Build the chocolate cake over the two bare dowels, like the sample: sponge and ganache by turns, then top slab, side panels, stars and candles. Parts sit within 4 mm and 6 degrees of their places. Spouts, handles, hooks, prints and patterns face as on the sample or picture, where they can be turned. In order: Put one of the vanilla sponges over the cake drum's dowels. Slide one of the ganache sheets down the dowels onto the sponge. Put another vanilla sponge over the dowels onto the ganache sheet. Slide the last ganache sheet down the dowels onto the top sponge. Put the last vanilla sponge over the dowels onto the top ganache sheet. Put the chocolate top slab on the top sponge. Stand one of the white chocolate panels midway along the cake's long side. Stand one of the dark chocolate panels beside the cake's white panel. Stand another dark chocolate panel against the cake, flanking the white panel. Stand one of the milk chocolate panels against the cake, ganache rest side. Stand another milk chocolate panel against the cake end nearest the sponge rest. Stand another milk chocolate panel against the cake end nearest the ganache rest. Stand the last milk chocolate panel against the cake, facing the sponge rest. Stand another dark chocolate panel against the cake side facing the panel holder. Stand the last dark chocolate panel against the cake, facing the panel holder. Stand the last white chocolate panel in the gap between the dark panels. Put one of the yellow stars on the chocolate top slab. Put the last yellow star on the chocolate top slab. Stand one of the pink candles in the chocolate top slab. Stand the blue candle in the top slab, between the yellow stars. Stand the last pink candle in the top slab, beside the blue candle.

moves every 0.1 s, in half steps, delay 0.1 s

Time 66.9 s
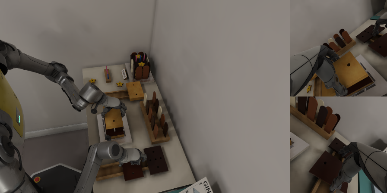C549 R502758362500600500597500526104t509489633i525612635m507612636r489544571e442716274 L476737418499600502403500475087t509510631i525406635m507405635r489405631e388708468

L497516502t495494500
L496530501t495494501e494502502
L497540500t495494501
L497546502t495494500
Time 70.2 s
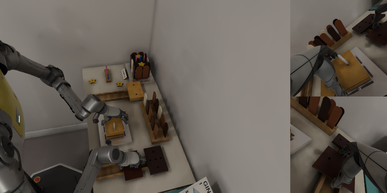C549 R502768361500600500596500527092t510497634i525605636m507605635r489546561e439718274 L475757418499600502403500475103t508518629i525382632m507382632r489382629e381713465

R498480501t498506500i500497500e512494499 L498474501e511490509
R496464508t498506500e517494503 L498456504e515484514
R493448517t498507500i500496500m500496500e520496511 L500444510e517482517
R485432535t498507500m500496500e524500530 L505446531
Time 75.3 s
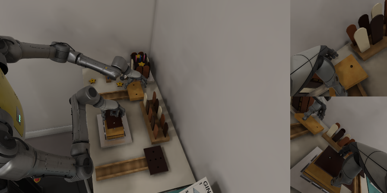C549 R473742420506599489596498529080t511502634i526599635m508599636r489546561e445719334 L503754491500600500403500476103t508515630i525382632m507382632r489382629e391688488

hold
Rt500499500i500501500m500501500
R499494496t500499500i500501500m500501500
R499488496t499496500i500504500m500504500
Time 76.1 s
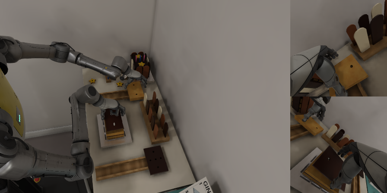C549 R472738420506599489596497529089t510497634i526603636m507603635r489544568e446718336 L503753491500600500403500476103t508515630i525382632m507382632r489382629e391687488

R492480527508502504500t500497500i500491500m500490500
R490490534511502505500m500495500
R489496537512504504500i500496500m500495500
R491500533511504505500t500506501i500499500m500499500r500500499
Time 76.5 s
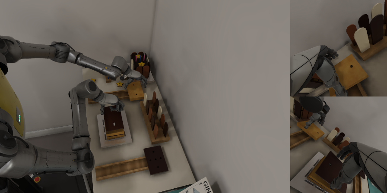C549 R471734427502600495596499527080t510495634i526591635m507592635r489544571e444717341 L503754491500600500403500476103t508515630i525382632m507382632r489382629e391688488

R493504522507502503500t500501500
R496512512506500501500t500503500i500499500m500499500r500499500
R498522504t501504499r500500501
R499530498t501508500 L500500497
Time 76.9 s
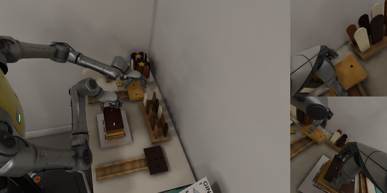C549 R470736432500600500597500526076t510498634i526590635m507590635r489543571e442717343 L503754491500600500403500476103t508515630i525382632m507382632r489382629e391688488

R498540497t502510500e499506488 L499508498
R499546496e499506488 L499518498
R499544496t500505501i500497500m500498500r500500499e498506490 L499530498
R499536496t500507501i500494500m500495500r500500497e497504492 L500536497t500498501i500504502m500502501r499502501
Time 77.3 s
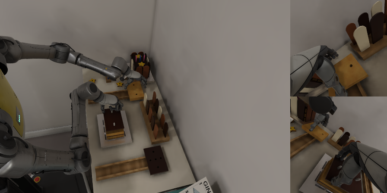C549 R469744433500600500597500526069t511505634i526590635m507590635r489544572e441719340 L503756491500600500403500476103t508515630i525382632m507382632r489382629e392689486

R499528496t500507501 L499530498t501495503i500506503m500505503r499505503
R500520497t500506500r500500497 L499518498i500506503
R500510497t500506500r500500497 L499508496t501495502m500505502r500505502
Rt500506500r500500497 Lt500496501m500501500
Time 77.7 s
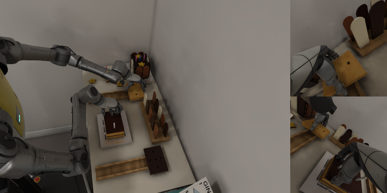C549 R469750433500600500597500526063t511506634i526585635m507585635r489544568e441719339 L503763491500600500403500476103t509511633i525388635m507386635r488386631e393691484

Rt500505500r500500497 Lt500492502i499504501m500501500
Rt500505500r500501497 L499496498t500490502i499505501m500502500r500504500
Rt500505500r500501497 Lt500486503i499507502m500503500
Rt500505500 Lt499488502
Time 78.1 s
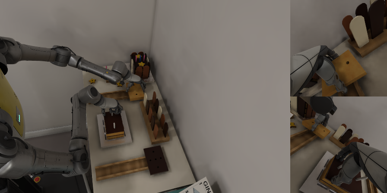C549 R469750433500600500597500526062t511507634i526585635m507585635r489544564e441719339 L503763491500600500403500476099t509505634i525390635m507389635r488391632e393691484

Rt500505500r500501498 Lt499487502i500511502m500505501
Rt500504500 Lt499488501r500502500
Rt500504500 Lt499489501
Rt500503500 Lt498489501m500502500
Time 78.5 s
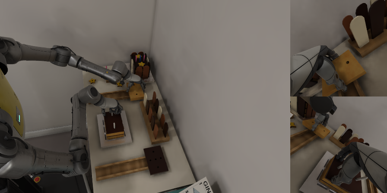C549 R469750433500600500597500526062t511507634i526585635m507585635r489545562e441719339 L503763491500600500403500476094t510503635i525393636m507392636r488392631e393691484

Rt500503500i500501500m500501500r500500501 Lt498488501m500502500r500502500
Rt500502500 Lt498488501i499508501m500502500
R500496497t500502500r500500502 Lt498488501m500502500
R500484497t500502500i500503500m500503500r500499503 Lt498489501i499509501m500503500r500502500
R498468497i500506500m500506500r500499506 L499494498t498489500
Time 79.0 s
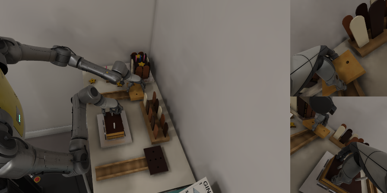C549 R470749432500600500597500526061t512509634i526586635m507586635r489545564e441719339 L504763491500600500403500476091t510501635i525394636m507394636r488394631e393691484

R498448497i500507500m500507500r500499506 L498482497t498488500r500502500
R499434496r500499506 L493466490t498488500i500508501r500502500
R506432491e520484518 L484448474t498487501i500509501m500503500
R516442481e526486506 L473438455t497487501r500502500
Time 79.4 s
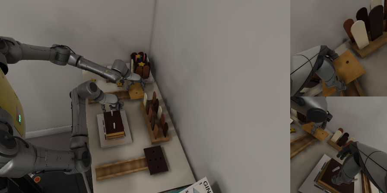C549 R470737432500600500597500526067t512509634i526593635m507593635r489544571e443717342 L502757490500600500403500476089t510501634i525395636m507394635r488395631e390690486

R538458461e532492483 L463434438t497487501r500503500
R556476441e533498460 L456436423t497487501
R570494429e536500443 L453440416t497487501
R575504425e534500434 L450444415t497487501
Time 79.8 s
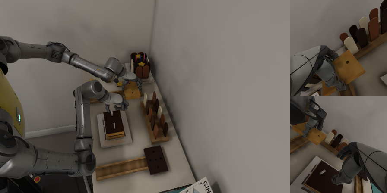C549 R481731421500600500597500526067t512509634i526593635m507593635r489544572e449717334 L494744475501600501403501475089t510501634i525396636m507395635r488396631e382690490

R576510424e532498431 L450448415498500501500t497487500
R576512424e528496429 L451452413t496487500
R575516425e525494431 L453458409t496487500r501503501
R576518424e523492432 L455464405t496487501
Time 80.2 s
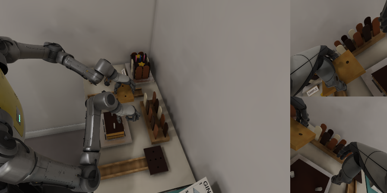C549 R498734406500600500597500526067t512509634i526593635m507593635r489544572e455716319 L484734457501600500403501475088t510500634i525396636m507395635r489396631e379692490

R576520424e520492432 L459472400t496487501
R573522424e519490433 L462482394t496487501r500501500
R573524427e517488437 L468492393t496487501
R573528427e515486441 L476498392t496487500
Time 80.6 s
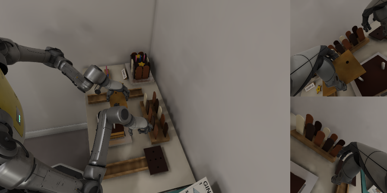C549 R514739391500600500597500526067t512509634i526593635m507593635r489544572e459714304 L476730436501600500403501475088t510501634i525396636m507395635r489396631e382698483

R572530425e511484443 L481502401t495487500
R570528426e510484449 L487504416t495487500
R565526432e511484456 L490504441t495487501
R554522445e509486467 L493502466t495487501r500502500
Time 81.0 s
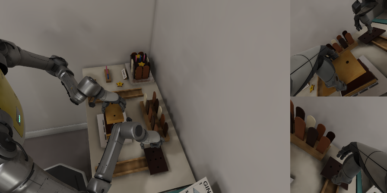C549 R530746375500600500597500526067t512509634i526593635m507593635r489544572e461711293 L473731419500600500403500475088t510501634i526396636m507395635r489396631e388704474

R537514462e507490478 L495500486t495487501
R519508479e505494489 Lt495487500
R506502491 Lt495487500
Lt495487500
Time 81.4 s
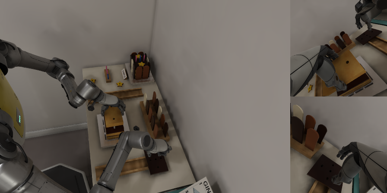C549 R535748370500600500597500526067t512509634i526593635m507593635r489544572e462710289 L473731417500600500403500475088t510500634i526396636m507395635r489396631e389705472

Lt494487500
Lt494487500
Lt494487500
Lt494487501
R497498502 L498498501t494487501
R495498503 L497498502t494487501
L497498502t494487500i500507501
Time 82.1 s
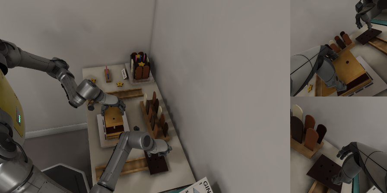C549 R535748370500600500597500526067t512509634i526593635m507593635r489544572e462710289 L473731417500600500403500475088t510501634i526396636m507395635r489396631e389705473

Lt494487500
Lt493487500
Lt493487500
Rt500497500i500504499m500501500 Lt493487500
Rt498485499i500518495m500511498r500500507 Lt493487500
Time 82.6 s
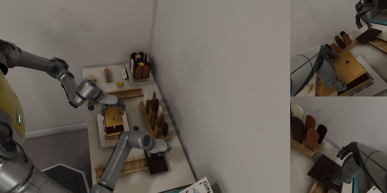C549 R535748370500600500597500526068t512509634i526593635m507593635r489544572e462710289 L473731417500600500403500475088t510500634i526396636m507395635r489396631e389705473

Rt496470494i500535487m500523494r498512531 Lt493487500r500503501
Rt495462487i499541480m500538485r496553549 Lt493487500
Rt496468483i499528484m499535482r497588532 Lt493487500r500502500
Rt498481486i499516488m499522487r501579507 Lt493487500r500501500
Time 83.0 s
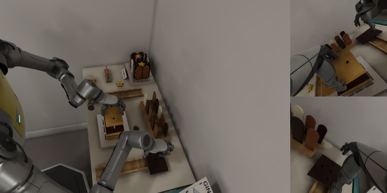C549 R535748370500600500597500526104t506469623i525636617m507630622r486592623e462710289 L473731417500600500403500475088t510501634i526396636m507395635r489396632e389705473

Rm500512491r503544490 Lt493487500
Rt500497496m500506495r503516492 Lt492487500m501502500r500502500
Rt500499499i500501500m500502499r501508496 Lt492487500
R497502500t500502502i500497504m500495506r500501502 L497500500t492487500m500502500
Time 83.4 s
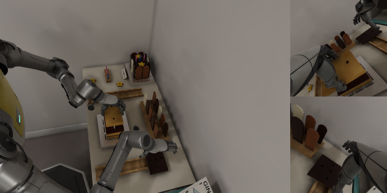C549 R535748370500600500597500526104t506461615i525642612m507642613r489638611e462710289 L473731417500600500403500475088t510501634i526396636m508395635r489396631e389705473

R497510500t501507504i500493507m500491509r500494507 L497504500503500500500t492487500i499507501
R497516500t501508508i500490509m500489510r500490510 L497508500504500499500t492487500
R497520500t501511509i500489509m500488509r500489509 L498508501504500499500t492487500
R497522500t501512507i500489509m500489508r500489508 L498508501t492487500
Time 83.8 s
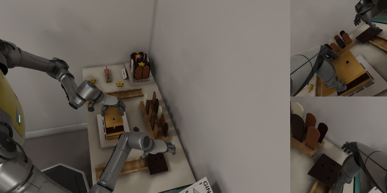C549 R535752370500600500597500526104t506470623i525632621m506630625r489630621e461711290 L473733417500600502403500475088t510501634i526396636m507395635r489396631e389705472

R497522500t501512505i500489508m500489507r500489508 L497508500t492487500
R497518500i500489508m500495503r500495503 L497512500t492487500
R497516500i500494504m500495503r500495503 L497514500t492487500
R497512500t500502500i500494503m500496502r500496502 L497512500t492487500
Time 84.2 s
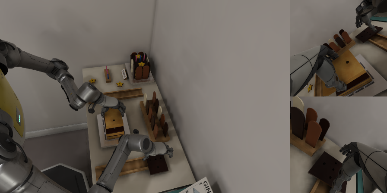C549 R535756370500600500597500526104t508483630i525620631m506620631r489620627e460712290 L473736417500600502403500475088t510501634i526396636m507395635r489396631e388706472

Rt500503501r500497502 Lt492487500r500503501
Rt499497499i500496502m500499500 Lt492485500i500509501m500504500
Rt499503500i500495502m500497501 Lt492485500
Rt500502501i500500501m500500501 Lt492485500r500502500
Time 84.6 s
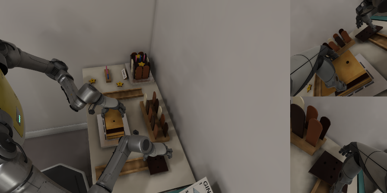C549 R535757370500600500597500526104t508483629i525615633m506617633r489617629e459712290 L473737417500600503403500475088t510501634i526397636m507396635r489396632e387706471

Rt500504501i500501499m500501500 Lt492485500r500501500
Rt500498499i500502499m500501500 Lt492485500
Rt500501501 Lt492485500r500502500
Rt500501501 Lt492485500
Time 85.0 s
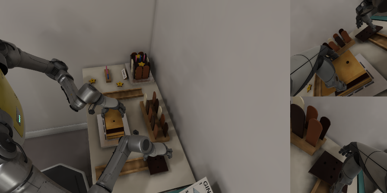C549 R535757370500600500597500526104t508484629i525616633m506617633r489617629e459712290 L473737417500600503403500475088t510500634i526397636m507396635r489396632e387706471

Lt492485500
Rt500501500 Lt492485500
Lt492485500
Rt500499500 Lt491485500
Lt491485500
L497504500t491485500
L497516500t491485500
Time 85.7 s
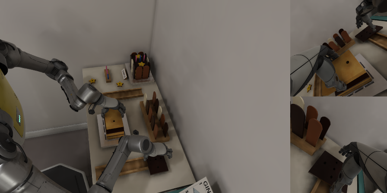C549 R535757370500600500597500526104t508486631i525616633m506617633r489617629e459712290 L473738417500600503403501476087t510500634i526397636m507396635r489396631e387706471

L497530500t491485500
L496542501t491485500e489506498
R498502501 L496540501t491485500r500503501
R498510501 L497532502t491485499
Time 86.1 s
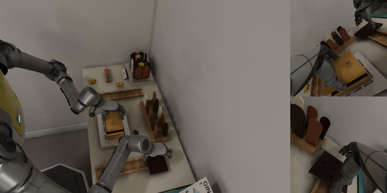C549 R535757370500600500597500526104t508485631i525616633m506617633r489617629e459712290 L473745417500600503403501476087t510500634i526397636m507396635r489396631e385708471

R498522501 L498526501t491486499
R497534500t500501500 L498524501t492486500i499508501r501501500
R497534500t500504502i500497502m500496502r500496502 L496518501t496493500i499503500m500501500r500501500
R498526501t501505502i500496502m500495502r500495502 L496510501t500500501i500499500m500499500r500499500
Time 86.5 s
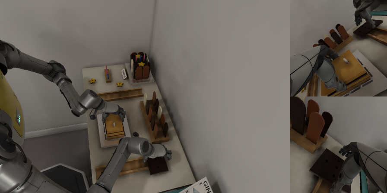C549 R535764370500600500597500526104t508487631i525616633m506616634r489617630e457713292 L473749417500600502403501476088t510500633i526397636m507396635r489396632e384709470

R498514501i500494502r500495502 Lt500501500
R497504500500500500500t500501500i500498501m500501500 Lm500499500r500499500
R497498500t500504501i500498501m500499500 Lt500501500i500500501r500499500
Rt500498500i500496500m500498500r500498500 Li500499500m500498500r500498500
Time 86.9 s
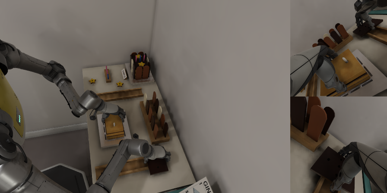C549 R535766370500600500597500526104t509491633i525612635m506613635r489612631e457714292 L473749417500600503403501475093t510503633i526394636m508394635r489394632e383709470

Rt500501501m500496500r500495500 Lt499505500i500497500m500495500r500496500
Rt501504501i500496500m500495501 Lt499509499i499492498m499491499r500491499
Rt501507501i500495500m500494500r500495500 Lt498511497i499488495m499490497r500489496
Rt500501500i500494500m500495500r500495500 Li498488495
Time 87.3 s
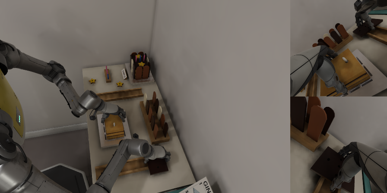C549 R535766370500600500597500526098t509493634i525607635m506607635r489607631e457714292 L473750417500600502403500475103t509512632i526385634m507385634r489385630e383709470

Rt500501500i500499500m500501500r499500500 Li499495498m500497499r500497498
Rt500508502i500498501m500501500r500499500 Li500501500
Rt501516503i500496501m500498500 Li500504501
Rt501518503i500491502m500496500r500498500 Li500503501
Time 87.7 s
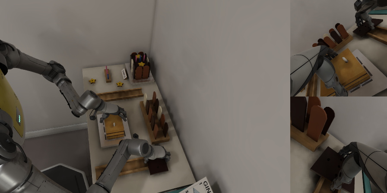C549 R535766370500600500597500526096t509494634i525606635m506607635r489606631e457714292 L473750417500600502403500475103t508516630i525382632m507382633r489382628e383709470

Rt500516502r500497501
Rt500515502i499490502m500495501r500496501
Rt500515502
Rt500515502r500497500
R497496500t500520502i500488501m500494500 L497496500
R496486501t501533501i499481501m500491499r500495500 L497484500
R494468502t501539500i499478501m500489499r500494501 L498470501
R489444508t501539500i499478501m500489500r500493501e517488496 L501452504
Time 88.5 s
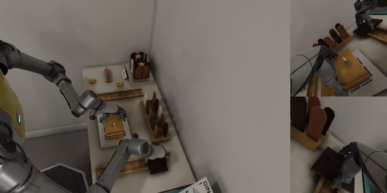C549 R535764370500600500597500526093t510495634i525605635m506605635r489605631e457714292 L473748417500600502403501475103t508515630i525383632m507382633r489382628e384708470

R477426516t501539499 L507440510
R457420530t501539499 L526440526e534466520
R440424543t501539500 L544448545e537458528
R428436553t501539500 L560456561
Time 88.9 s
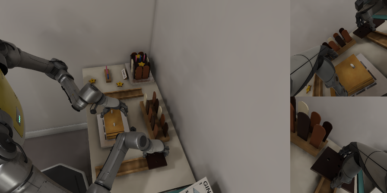C549 R529750374501600500597499526093t510496634i525605635m507605635r489605631e459713293 L477736421500600503403501475103t508515630i525383632m507382633r489382628e390702474

R419448559t501539500 L568464569
R415458563t501539500 L571468573497500500500
R411464565t501539500e489514557 L571470573
R411468565t501539500e488512560 L571472573
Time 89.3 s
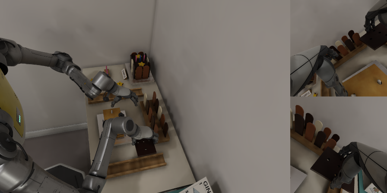C549 R512740387501600500597499526093t510496634i525604635m507605635r489605632e456716302 L492729436499600501403499476103t508515630i525383632m507382633r489382628e396694479

R412470567t501539500e486512566 L572474571
R414476568t501539500e482510571 L572476571
R413480571t501539500e480508575 L572480571499498498500
R417484573t501539500e478506577 L567484568
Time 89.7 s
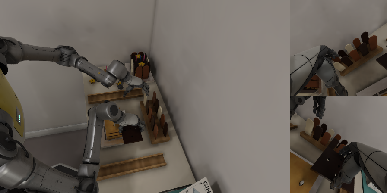C549 R494735401501600500597499525093t510496634i525604635m507605635r489605632e452719316 L508724452499600501403499476103t508515630i525383632m507382633r489382628e404685481

R421490575t501539500e477504578 L558488557
R426496569t501539500e474500570 L540492540500500497500
R435500558t501539500e475498559 L523494523
R453502541t501539500e482498540 L509496509
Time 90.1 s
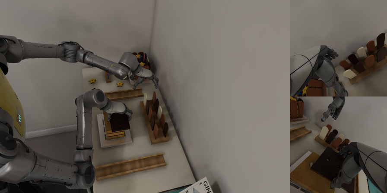C549 R478733416500600500597500526093t510496634i525604635m507605635r489605632e446719331 L519722463499600500403499475103t508515630i525383632m507382633r489382628e410680481

R470504524501500502500t501539500e490500524
Rt501539500
R497498500t501539500
Rt501539500
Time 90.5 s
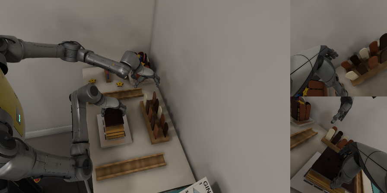C549 R473734421500600500597500525093t510496634i525604635m507605635r489605632e444719334 L520722464500600500403500475103t508515630i525383632m507382633r489382628e410680481

Rt501539500
Rt501539500
Rt501539500
R498498494t501539500
Rt501539500 L499496496
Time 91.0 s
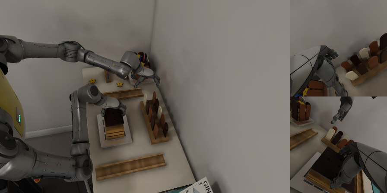C549 R473734421500600500597500526093t510496634i525604635m507605635r489605632e444720334 L520722464500600500403500475103t508515630i525383632m507382633r489382628e410680481

Rt501539500
Rt501539500
Rt501539500 L498498497
Rt501539500
Rt501539500 Lm500502500
Rt501539500 Lt500498501i497501501m499523499r499511502
Rt501539500 Lt500497502i494503502m498554484r498539497
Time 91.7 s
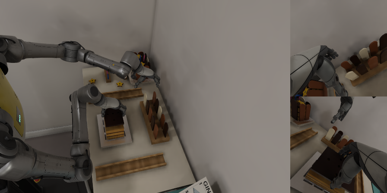C549 R473735421500600500597500526093t510496634i525604635m507605635r489605632e444720333 L520722463500600500403500475103t508515630i525383632m507384633r489382628e410680481

Rt501539500 Lt501496502i493505502m500563459r499568471
Rt501539500 Lt501496502m501543452r500560445
Rt501539500 Li497502501m502517464r502532452
Rt501539500
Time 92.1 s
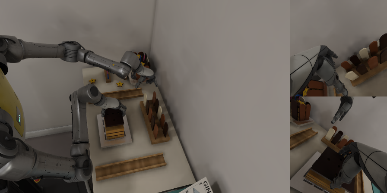C549 R473735421500600500597500526093t510496634i525604635m507605635r489605632e444720333 L520722463500600500403500475076t509511633i517387634m506451589r488456588e410680481

Rt501539500 Lr501501493
Rt501539500 Lt500498500i500501500r500499495
R499500496500500497500t501539500 L498502497t501494501i500504501r500499496
R497506495499500496500t501539500 L498510497t501492501i500507501
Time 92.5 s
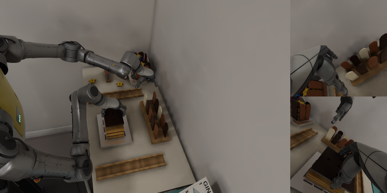C549 R473735421500600500597500526093t510496634i525604635m507605635r489605632e444720333 L520722463500600500403500475070t509509633i516391635m507453580r489457573e410680481

R497510495499500496500t501539500 L498516497t502490500i500507499
R498510497t501539500 L499520498t502490500i500505499
R498510497t501539500 L499520498t502490500i500503498
R498512497t501539500 L499520496t502490500i500504499
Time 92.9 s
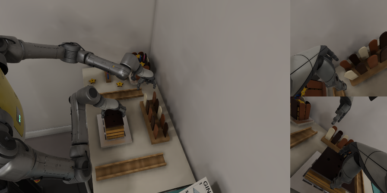C549 R473737420502600500597498526093t510496634i525604635m507605635r489605632e443720332 L520726463500600500403500475053t511496634i516402636m507453580r489456571e409682480

R500510497t501539500 L498520497t502490500i500507500
R500504497t501539500 L498518497t502489500i500510500
Rt501539500 L498512497t502490500i500511500
Rt501539500 Lt502491500i500511500
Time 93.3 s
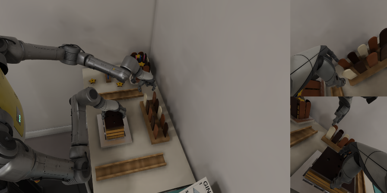C549 R473739420502600500597498526093t510496634i525604635m507605635r489605632e443721331 L520730463500600500403500475036t513484634i516411636m507453580r489456571e409684478

Rt501539500 Lt501492500i500511500
Rt501539500 Lt501494500i500511500
Rt501539500 Lt501493500i500511500
Rt501539500 Lt501492500i499506500
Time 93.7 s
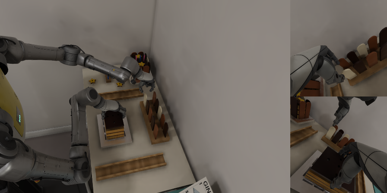C549 R473739420502600500597498526093t510496634i525604635m507605635r489605632e443721331 L520731463500600500403500475019t514474634i517424636m507453580r489456571e409684478

Rt501539500 Lt501498500i500505500
Rt501539500 Lt500497500
Rt501539500 Lt500497499i501506498
Rt501539500 Lt500499500i500501499
